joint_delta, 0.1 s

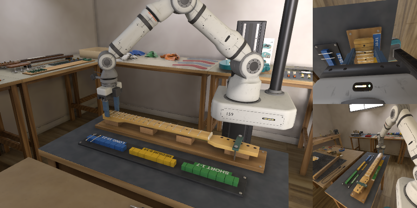R joints 60 45 88 -3 49 -140, 353 -525 71, -5 0 -100, -99 14 5, 57. Torso joints 542. Base. Camera 1168 -18 456, -88 -32 -35, -35 94 0

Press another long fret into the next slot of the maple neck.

R510496517533468468492
